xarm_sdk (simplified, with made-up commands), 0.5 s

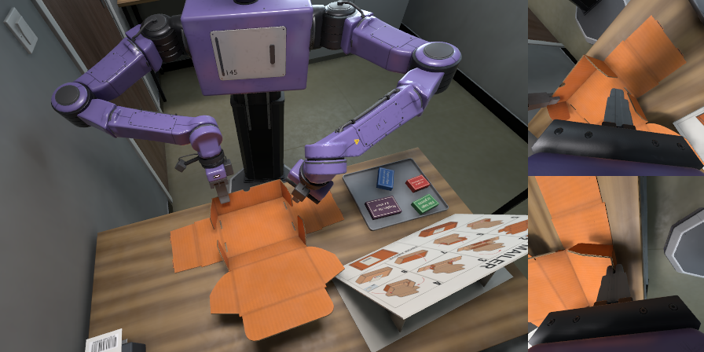R 431 -104 897, 36 10 -93, -90 -24 -37, 2. L 478 108 961, -18 -18 -97, 61 75 -25, 0. Base. Camera 839 37 1579, -57 -2 -82, 3 100 -5
right.set_servo_cartesian([431.1, -103.7, 896.6, -158.3, 0.0, -74.9])
right.set_gripper_position(21)
left.set_servo_cartesian([477.7, 107.7, 961.2, -165.4, -1.3, 140.8])
left.set_gripper_position(0)
base.move(0.0, 0.0, 0.0)

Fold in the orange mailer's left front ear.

right.set_servo_cartesian([431.3, -103.7, 896.6, -158.4, -0.1, -74.9])
right.set_gripper_position(0)
left.set_servo_cartesian([504.2, 100.1, 958.2, -176.3, 0.1, 107.1])
